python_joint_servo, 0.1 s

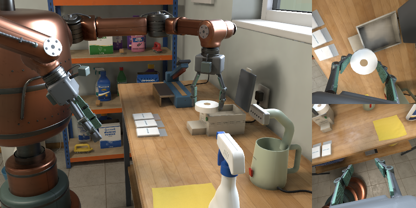R joints 110 66 -108 120 -96 37 -144, 504 -76 146, 36 36 -86, 71 -71 0, 80. L joints 79 60 -68 62 -88 91 -62, 668 339 139, 0 0 -100, 99 16 0, 88. Torso joints 427. Camera 1143 -666 524, -54 77 -33, 82 58 0
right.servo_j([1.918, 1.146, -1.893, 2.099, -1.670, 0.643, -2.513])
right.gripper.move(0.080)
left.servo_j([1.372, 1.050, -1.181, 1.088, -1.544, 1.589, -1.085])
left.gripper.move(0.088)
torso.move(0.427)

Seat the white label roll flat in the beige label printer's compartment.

left.servo_j([1.350, 1.087, -1.179, 0.965, -1.545, 1.580, -1.248])
left.gripper.move(0.079)
